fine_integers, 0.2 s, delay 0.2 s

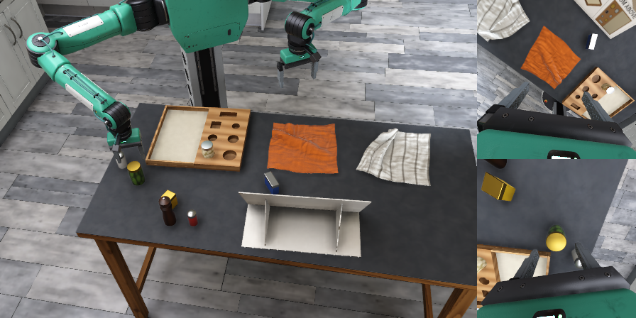R 514 -449 129, 0 0 -100, -17 -98 0, 75. L 602 166 354, 0 0 -100, 0 -100 0, 110. Base. Camera 1762 -395 1363, -65 18 -74, 33 94 -6
51361,-44862,12865,31285,-2726,-61,7518,60178,16567,35406,-31397,-7,37,11000,0,0,0

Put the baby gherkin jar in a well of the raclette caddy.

51625,-45362,12331,31231,-2726,-10,7518,60180,16586,35461,-31410,-7,17,11000,7,-8,0
